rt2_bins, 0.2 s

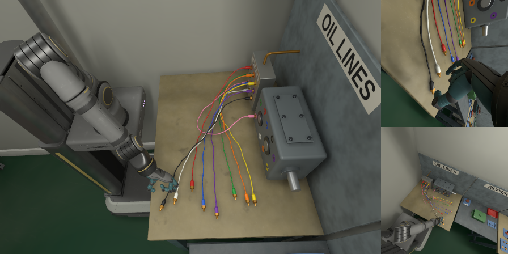R 285 -297 51, -17 -49 -86, 98 -4 -18, 31, tips 13 9 93, 13 68 92, 5 37 62. Base. Camera 431 -516 810, -5 54 -84, 100 -1 -7

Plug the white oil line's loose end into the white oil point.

0 135 127 128 120 122 119 199 129 133 127 129 124 128 128 128 128 128 128 128
